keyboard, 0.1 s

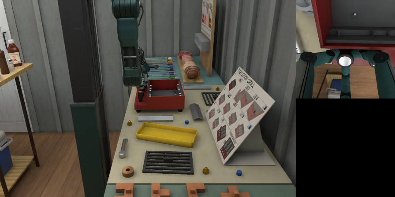R -54 555 1518, -1 100 4, -52 3 -86, 27, tips 0 -22 151, 19 11 150, -19 11 151. Base. Camera 627, -1 39 92, 100 3 0

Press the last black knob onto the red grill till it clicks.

> r5 x15 thumb 0 1 -1 middle 1 -1 -1
